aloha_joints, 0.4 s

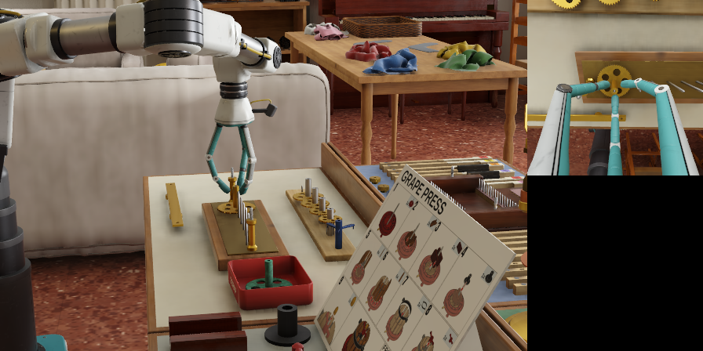R joints 110 43 -114 99 -83 74 1, 534 -152 87, 0 0 -100, -60 -80 0, 25, tips 0 -19 199, 17 10 200, -17 10 200. Torso joints 257. Camera 84 -1965 616, 26 93 -26, 96 -28 -2
[1.915, 0.751, -1.990, 1.732, -1.454, 1.285, 0.009, 0.15, 0.000, -0.019, 0.199, 0.017, 0.010, 0.200, -0.017, 0.010, 0.200, 0.257]

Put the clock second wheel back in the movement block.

[1.964, 0.753, -1.992, 1.737, -1.416, 1.312, 0.001, 0.14, 0.000, -0.019, 0.199, 0.016, 0.009, 0.200, -0.016, 0.010, 0.200, 0.256]
